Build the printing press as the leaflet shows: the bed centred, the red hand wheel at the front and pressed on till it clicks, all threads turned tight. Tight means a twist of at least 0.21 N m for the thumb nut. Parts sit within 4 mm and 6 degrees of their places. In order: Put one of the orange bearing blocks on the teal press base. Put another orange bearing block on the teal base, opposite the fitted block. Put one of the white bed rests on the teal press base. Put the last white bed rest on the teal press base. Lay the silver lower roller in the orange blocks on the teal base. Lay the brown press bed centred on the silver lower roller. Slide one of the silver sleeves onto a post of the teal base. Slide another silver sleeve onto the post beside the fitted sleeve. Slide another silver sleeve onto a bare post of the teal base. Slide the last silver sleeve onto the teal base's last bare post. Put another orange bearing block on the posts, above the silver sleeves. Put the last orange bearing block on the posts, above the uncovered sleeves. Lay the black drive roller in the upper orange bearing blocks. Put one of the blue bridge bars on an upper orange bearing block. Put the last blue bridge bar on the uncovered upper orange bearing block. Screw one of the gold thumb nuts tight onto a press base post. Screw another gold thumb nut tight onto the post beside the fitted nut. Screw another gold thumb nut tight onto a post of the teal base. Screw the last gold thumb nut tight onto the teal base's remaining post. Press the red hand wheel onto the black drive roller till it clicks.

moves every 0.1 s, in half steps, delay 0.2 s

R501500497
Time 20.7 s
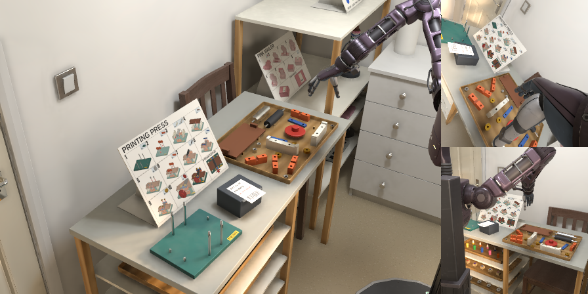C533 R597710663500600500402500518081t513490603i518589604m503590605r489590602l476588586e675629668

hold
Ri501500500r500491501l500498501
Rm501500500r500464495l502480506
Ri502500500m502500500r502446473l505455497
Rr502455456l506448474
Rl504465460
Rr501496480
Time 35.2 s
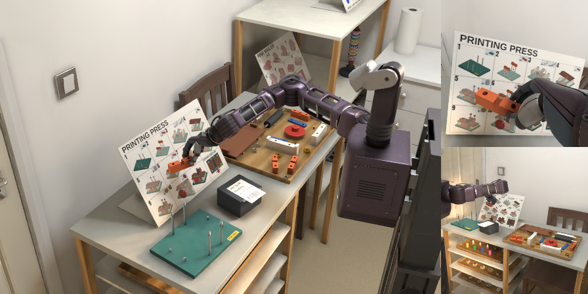C533 R475741600463590476445500584015t513525604i520553605m505553605r491536547l482535543e562688624

R502542499e503548501
R502530499e504538502
hold
hold
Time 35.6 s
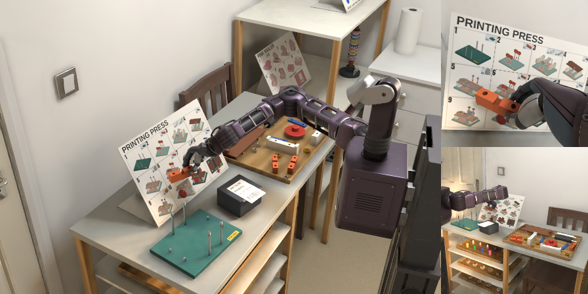C533 R475751600463590476445500584015t513525604i520553605m505553605r491536547l482535543e562698624

hold
hold
hold
hold
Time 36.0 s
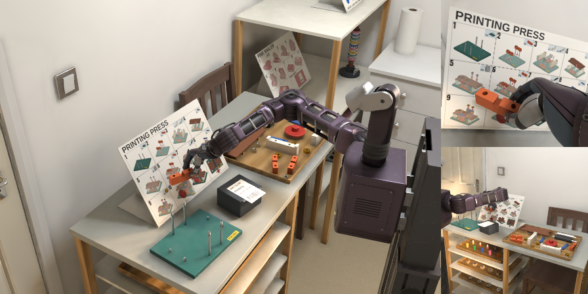C533 R475752600463589476445500584015t513525604i520553605m505553605r491536547l482535543e562700624

R500496481500498500500i498489496
R497490462500494500500
R493484429498486501500
R490478405499476503500
R488478387499468503500e467488469
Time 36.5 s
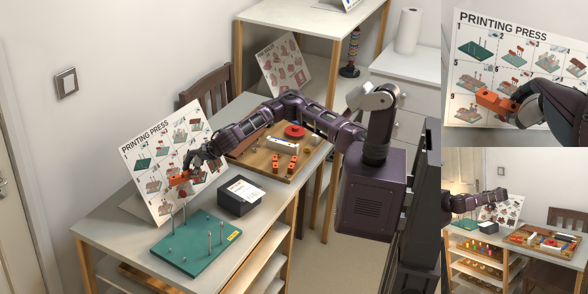C533 R475752597463589475444500583015t513525604i519553605m505553605r491536547l482535543e561700623

R488482387498464504500e469486470
R489492399497466502500
R491502418497472502500
R493512448498482501500
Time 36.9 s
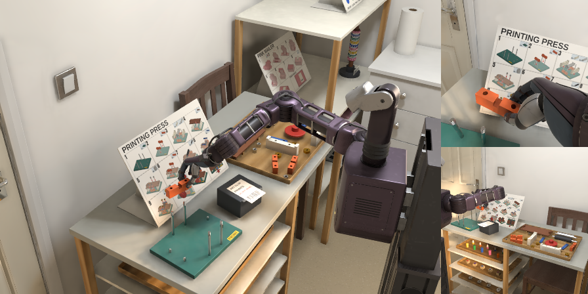C533 R473748577467589468430500571015t513525604i519553605m505553605r491536547l482535543e556698618

R499516472
R500512488500496500500
hold
hold
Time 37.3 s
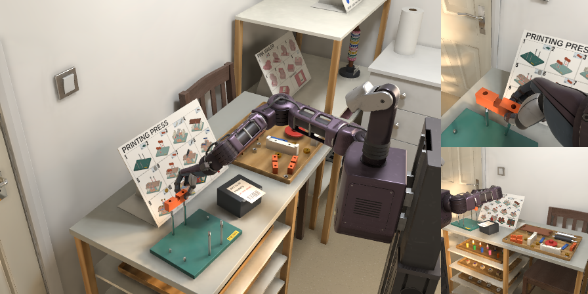C533 R472750566471588462421500561015t513525604i519553605m505553605r491536547l482535543e552700614

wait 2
R503502501
R505504504503498501500
R505504504504498500500
R505504504504498500500
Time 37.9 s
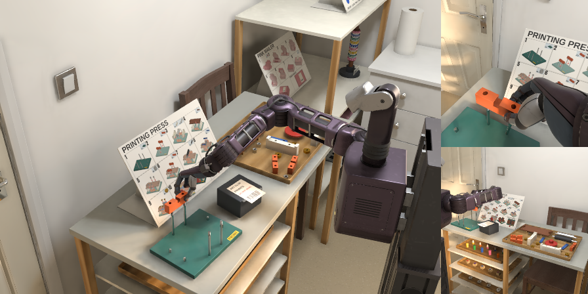C533 R472751565472588462420500560015t513525604i519553605m505553605r491536547l482535543e552700614

R503504501
R502508499
R501510497
R501512497
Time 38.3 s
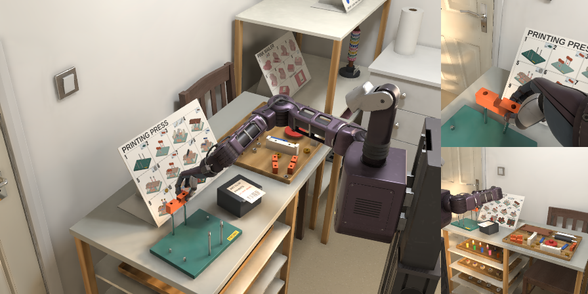C533 R473752567472589464420499559015t513525604i519553605m505553605r491536547l482535543e552701615

R501514497
R502514496
R502514496
R502510499
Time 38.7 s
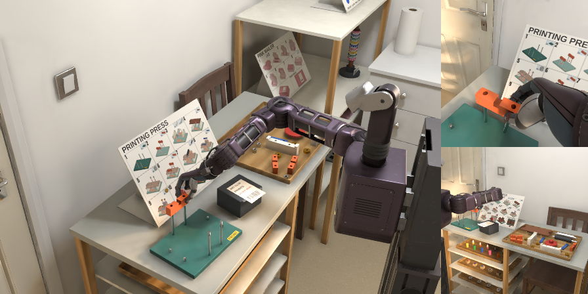C533 R472755567472589464420499559015t513525604i519553605m505553605r491536547l482535543e552703614

R502506499500498500500
R503504498500496500500
R501502497500500500500i499490497m500492497
R502500499501506502500
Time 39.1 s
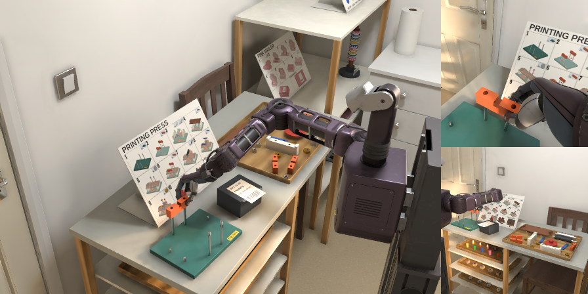C533 R473757567472589464419499559015t513525604i519553605m505553605r491536547l482535543e552704615

hold
R499498498500502500500
R498498497500496500500e499492498
R500500496500494500500
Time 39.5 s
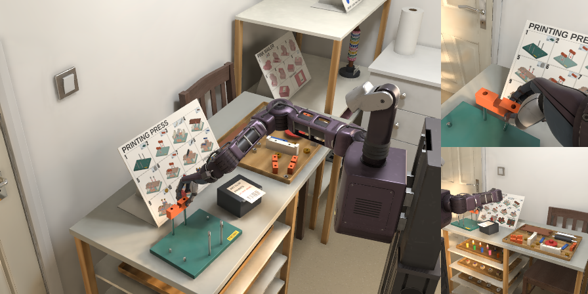C533 R473757567471589464420499560015t513525604i520553605m505553605r491536547l482535543e552704614

R502502496
R503504498500500500500
R502504499
hold
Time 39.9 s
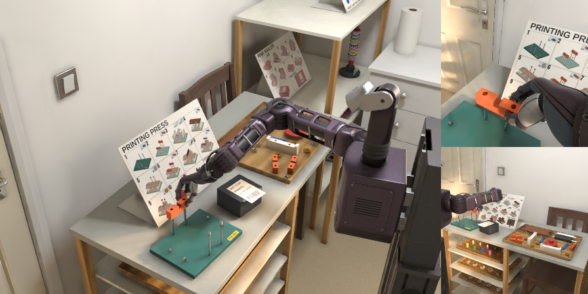C533 R472758567472589464419499558015t513525604i520553605m505553605r491536547l482535543e552703614

hold
hold
hold
R501512497
R501528497
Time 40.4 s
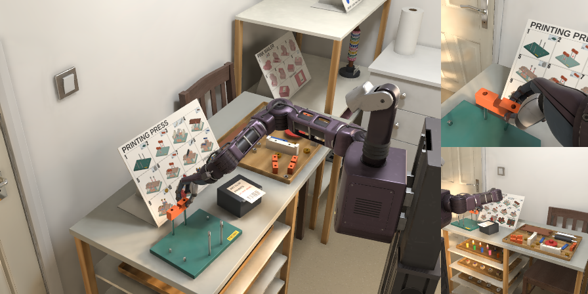C533 R473758567472589464419499559015t513525604i520553605m505553605r491536547l482535543e552704614

R503552498500502500500
R503568498
R503572498e497546492
R502564499e496536490
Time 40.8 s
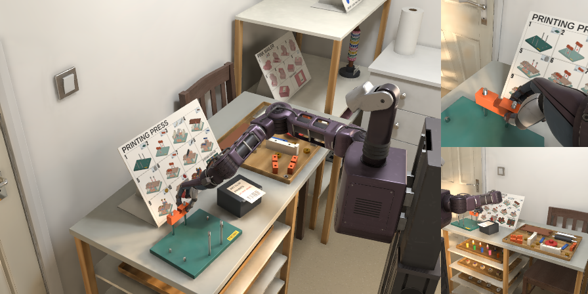C533 R473765567472589464420499559015t513525604i520553605m505553605r491536547l482535543e552707614

R502544499
R501528497t501513496i499492498m500494498
R501514497t500505499i500497499m500498499
Rt500499500i500501500m500501500
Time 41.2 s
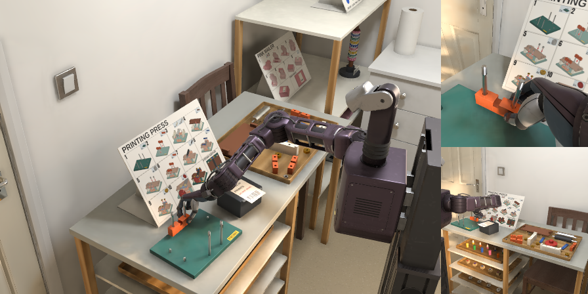C533 R473776567472589464420499560015t513525604i520553605m505553605r491536547l482535543e551714612

R502502499t500497500i500503500m500503500
Rt500495500i500505500m500505500
Rt500494500i500507500m500507500r500500503l500499503
Ri500505500r500499503
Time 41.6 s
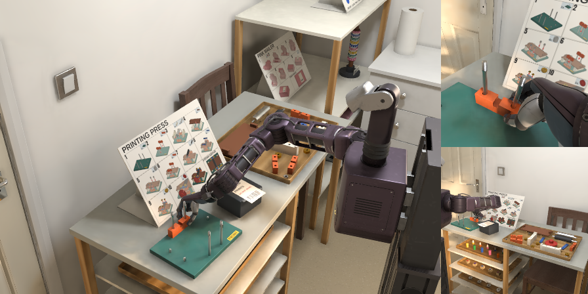C533 R473778567472589464420499560021t513522604i520556606m505556605r491536547l482535543e551716612

Rt500498500m500503500r500498506l501498505
Rr500500503l500500503
R501488497r500500503
R501472497r500500502l500500501
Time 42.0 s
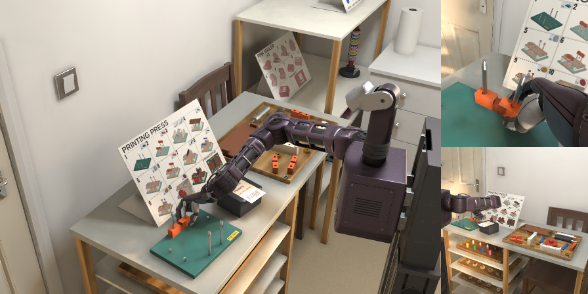C533 R473778567472589464420499560030t513518604i520561606m505561605r491534552l482533547e551716612

R508448505r500500502l500500501
R519422519500496500500e523446533
R537416541500492500500r500500501l501500501e544438552
R558432563500488500500e568448568
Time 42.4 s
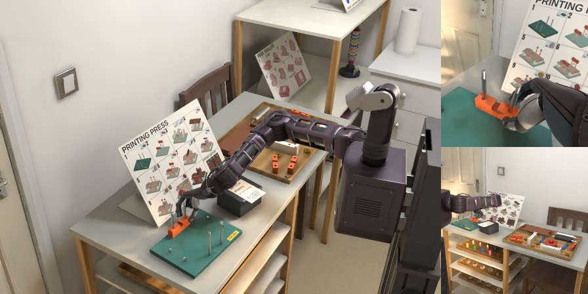C533 R473771567472589464420499560030t513518604i520561606m505561605r491535554l481533548e551713613

R575462578502486499500
R582482586502484499500r500499501l500500501
R584494589502484499500
R584496589500482500500
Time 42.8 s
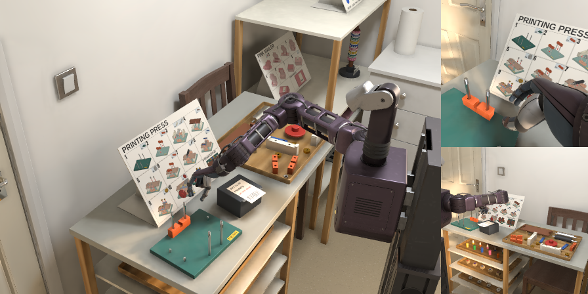C533 R484760580475589462415498553030t513518604i520561606m505561605r491534555l482533549e563704625

R584498589500482500500l500499500e616484546
R582498590502484499500
R581498588502484499500
R581498588501484497500l501500500
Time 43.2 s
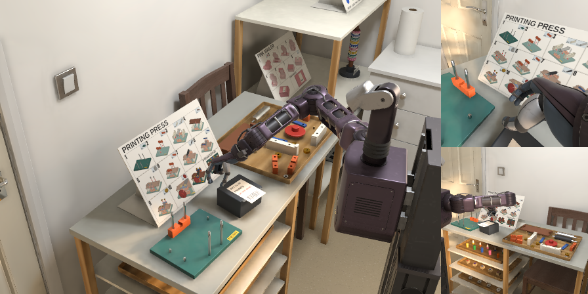C533 R502760600480589460409498542030t513518604i520561606m505561605r491534555l482533550e590701638

R582498590502484499500
R582498590502484499500
R582500590502482499500
R582500590502482499500
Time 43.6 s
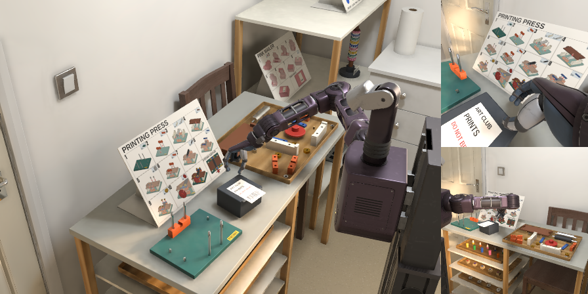C533 R516759616484590459406499534030t513518604i520561606m505561605r491534555l482533550e605701641

R582498590502482499500
R582498590502482499500
R581498588502482499500
R581500588502482499500
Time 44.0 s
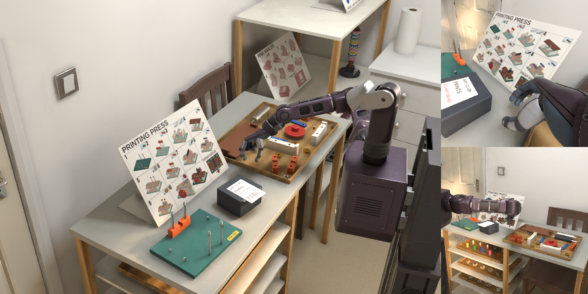C533 R534759636490590457402499522030t513518605i520561606m505561605r491534555l482533550e625705640

R580506587502482499500
R579520585503482498500
R565536570503486498500
R545552550502490499500
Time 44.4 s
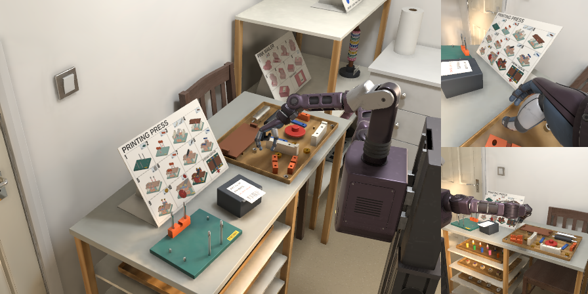C533 R549761653495590457401499510030t513518604i520561606m505561605r491534555l482533550e630706639

R526552526502494499500
R512542511
R504526502
hold
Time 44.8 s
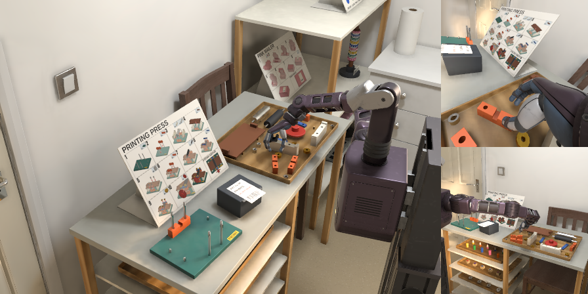C533 R556769661497590457400500506030t513518605i520561606m505561605r491534555l482533550e627707639

hold
hold
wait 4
R498500497
hold
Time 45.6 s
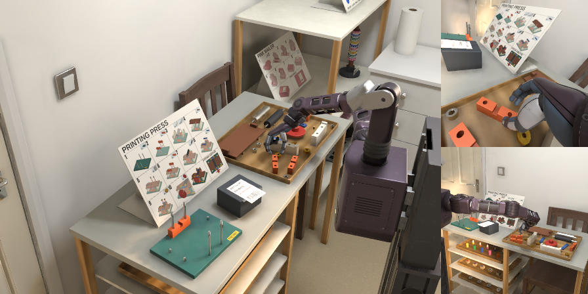C533 R556772661497591458400500506030t513518605i520561606m505561605r491534555l482533550e626707640

R498500497
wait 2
R499504498
R498508497500498500500
R498510497
R498510497
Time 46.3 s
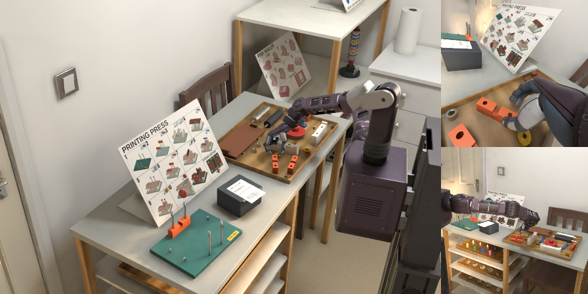C533 R556772661497591458400500506030t513518605i520561606m505561605r491534555l482533550e626707640

R499518498
R501528497e488510500
R501530497e488512500
R501524497t500505500i500494500m500495500e488512500
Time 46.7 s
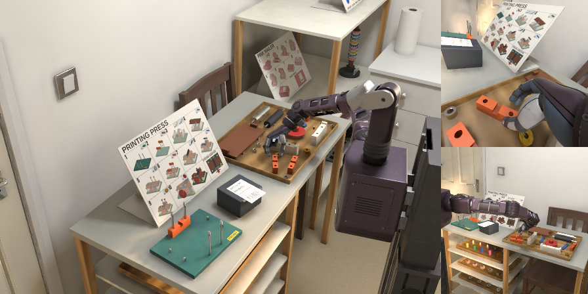C533 R555775661498590457400500505030t513518604i520561606m505561605r491534555l482533550e623708640

R499514498
R499508498i500494500m500495500
R499504498t499504500i500495500m500495500
Rt499504500m500495500
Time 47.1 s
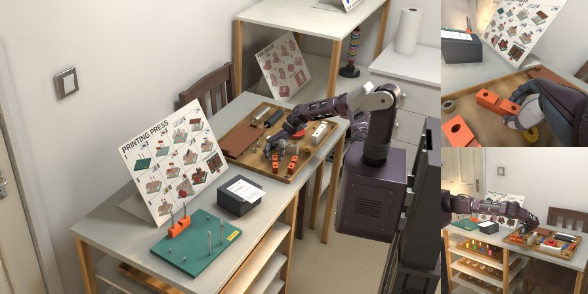C533 R555780660498590457400500505023t513521605i520557606m505557605r491534555l482533550e622709640

Rt500502500
Rt501506499i499496499m500498499
Rt501513496i499493497m500496497r500500498l500500498
Rt501518494i499491497m500494497
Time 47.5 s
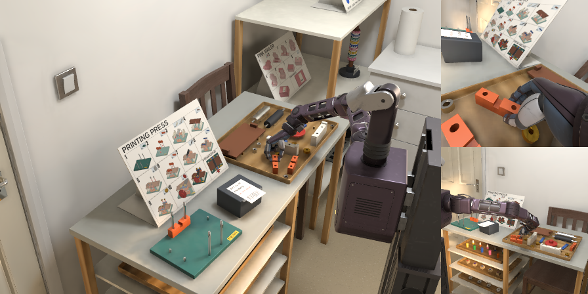C533 R555780660498590457400500505017t513523605i520553606m505553606r491534555l482533550e621709640

Rr500500497l501500498
Rt502517494i498489497m499491497l501500498
R501498497r500500498
Rr500500498l500500498
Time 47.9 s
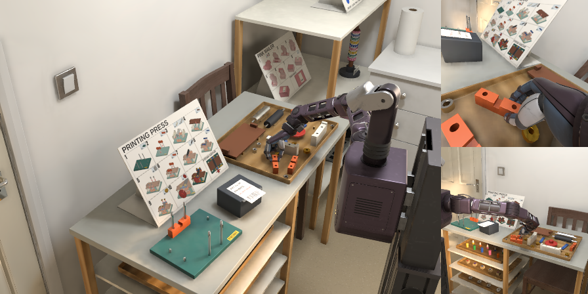C533 R555780660498590457400500505015t513525604i521553605m506553605r491533553l482533548e621709640

R501496497t502518494r500500498l500500498
R499482498
R498462497t502518494m500493497r500500498l500501498
R492432484500502500500
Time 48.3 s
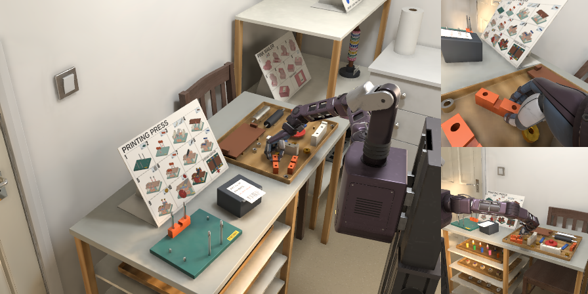C533 R555780660498590457400500505015t513525604i520552606m505552605r492533551l482533545e622709640

R485412465500504500500t502516495i499491497r500501498
R473416437500508500500l500501499
R462432413498512501500m500494497
R453456398498516501500t502515495r500501499
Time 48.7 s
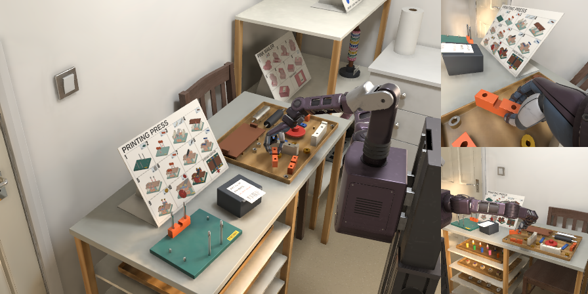C533 R553766655497591458400500507015t513524604i520552606m505552605r492534549l482534544e631707638

R450470390496516500500i499492497l500501499
R448478386496516500500
R447480385496516500500t502517495i498491497m499493498r500501499
R449482384498516501500t502518494
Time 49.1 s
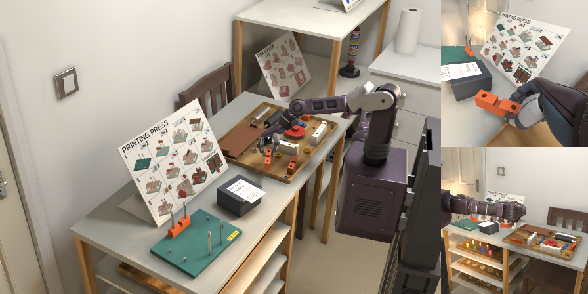C533 R545759638493590458401500516015t513524604i520552606m506552605r492535548l482535543e634707637

R449482384498516501500i498490497
R450482385497518502500m500492497r500501500
R448482386496518500500
R449484388496518500500
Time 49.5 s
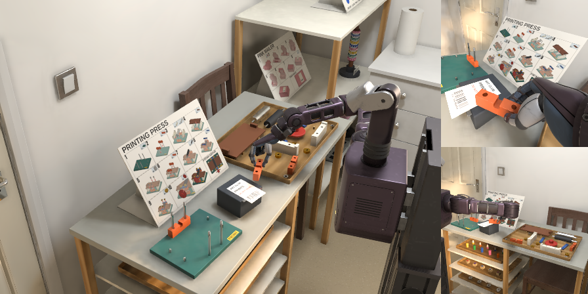C533 R534756613487590458404500528015t513525604i520552606m505552605r492536547l482535543e627706639

R449484388497518499500t502517495m500493497e397496512
R449482388498518501500e382494503
R448480386498516501500t502516495i499491497e368492493
R449482388498516501500t502515496m499494498
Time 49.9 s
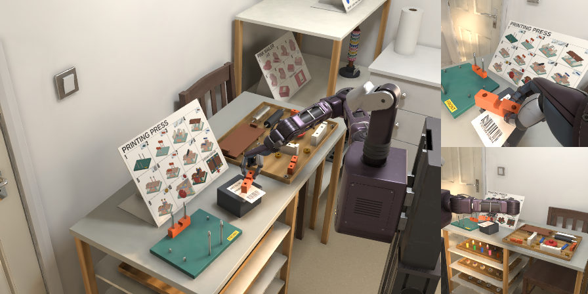C533 R526753594483589458407500537015t513524604i520552606m506552605r492536547l482535543e614706641

R449482388498516501500t502514496i499492497
R448484386498518501500m499495498e346496450
R450484385498518501500t502513496i499493498
R451484387498518501500e357450417
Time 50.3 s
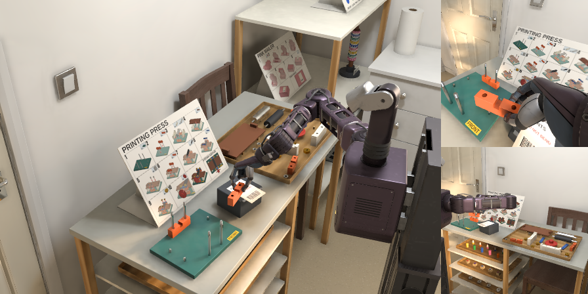C533 R516749573478589460412500547015t513524604i520552606m505552605r492536547l482535543e588706638

R453488390498516501500t502514496e370428402
R458496406498514501500i498492497e397426404
R468508423498512501500e424448413
R479512452e454466437
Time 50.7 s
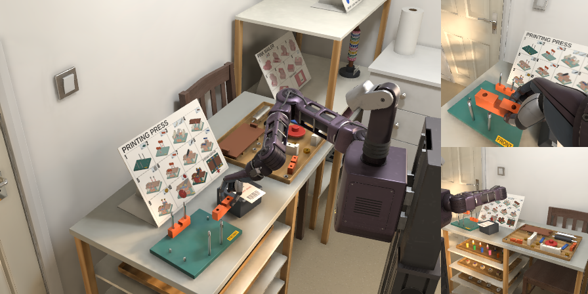C533 R507747552473588461418500557015t513524604i520552606m505552605r492536547l482535543e560698622

R491516475t502515495i499491497m500494498e476486465
R498512489t502517495i499490497e490494485
R501506497500500500500t502518494m500493497e497500495
R501500497e499500498
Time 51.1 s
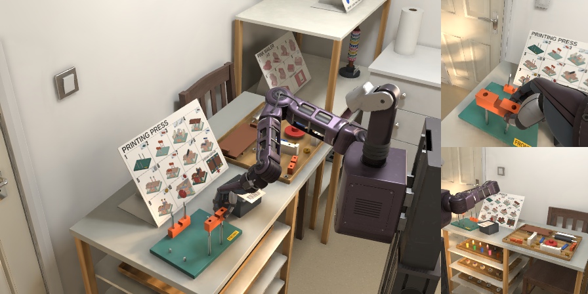C533 R503750544471588462420500560015t513524604i520552606m505552605r492536547l482535543e549691609

Rt502517494e500502500
Rt502516495
hold
hold
Rt502515495i499491497m500494498
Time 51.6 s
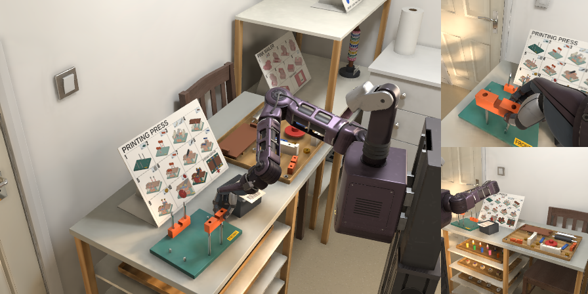C533 R503750543471588462420500560015t513525604i520552606m505552605r492536547l482535543e549691608

hold
R503500498
Rt501515496
hold
hold
